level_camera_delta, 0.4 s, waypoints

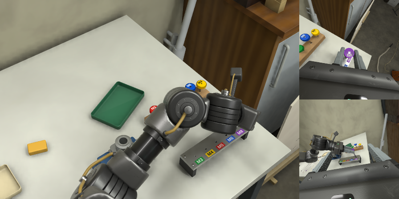R 399 627 531, -80 7 60, 60 21 77, 110. L 236 740 624, 41 67 61, 84 -2 -55, 29. Camera 856, 1 75 66, 100 -1 0

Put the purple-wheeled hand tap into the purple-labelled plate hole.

R500500500 L500507499499501500472
